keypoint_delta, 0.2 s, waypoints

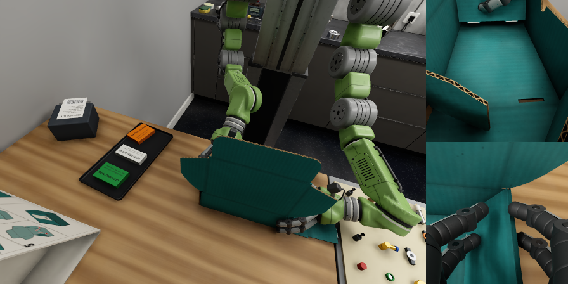R 36 475 303, -35 55 -76, -94 -20 29, 18, tips 19 -15 147, 18 19 147, -18 27 147, -18 -26 146. L 242 515 270, -89 35 29, 33 5 94, 126, tips 18 83 140, 18 -83 140, -18 -81 141, -18 81 141. Base. Camera 1427, 6 73 68, 100 -9 0

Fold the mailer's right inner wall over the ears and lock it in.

R505508503482489499492483495t500505500i500501499m500500500r500500500 L500500500500501500500500500t500503499i500497499m500498499r500500501
